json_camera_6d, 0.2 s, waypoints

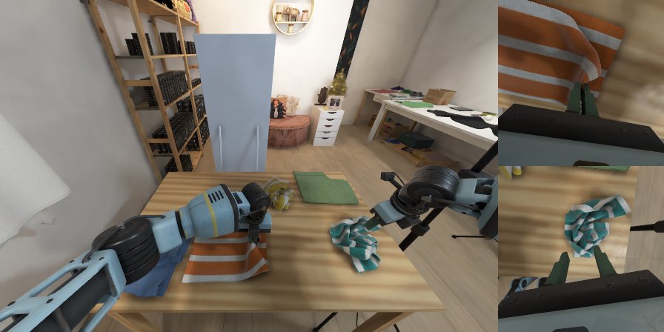R 398 178 516, 2 65 76, 96 -22 16, 46. L 12 265 601, -3 83 56, 100 3 2, 4. Base. Head -3 34. Camera 920, 0 -82 -57
{"right": {"position": [0.398, 0.178, 0.516], "rotation": [-0.270, -0.731, 0.627, 0.963, -0.217, 0.162], "gripper": 0.046}, "left": {"position": [0.012, 0.265, 0.601], "rotation": [-0.005, -0.563, 0.826, 0.999, 0.025, 0.023], "gripper": 0.004}, "base": [0.000, 0.000, 0.000], "head": [-0.051, 0.602]}

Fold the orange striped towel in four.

{"right": {"position": [0.397, 0.178, 0.516], "rotation": [-0.270, -0.731, 0.627, 0.963, -0.217, 0.163], "gripper": 0.046}, "left": {"position": [0.028, 0.280, 0.612], "rotation": [-0.005, -0.564, 0.826, 0.997, 0.061, 0.048], "gripper": 0.000}, "base": [0.000, 0.000, 0.000], "head": [-0.051, 0.602]}
